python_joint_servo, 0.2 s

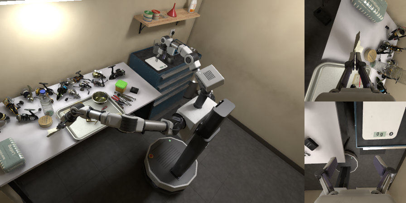R joints 134 0 47 0 -87 0, 678 -248 1000, 0 0 -100, 0 -100 0, 96. L joints 151 59 61 -72 -49 -81, 536 825 899, 33 47 -82, 83 27 49, 2. Torso joints 458. Camera -225 1028 1940, 40 -60 -70, -69 -70 21
right.servo_j([2.333, 0.002, 0.819, -0.001, -1.514, 0.000])
right.gripper.move(0.096)
left.servo_j([2.633, 1.023, 1.062, -1.252, -0.859, -1.422])
left.gripper.move(0.002)
torso.move(0.458)

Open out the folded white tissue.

right.servo_j([2.333, 0.001, 0.819, -0.001, -1.512, 0.000])
left.servo_j([2.654, 1.074, 1.144, -1.319, -0.988, -1.516])
left.gripper.move(0.000)
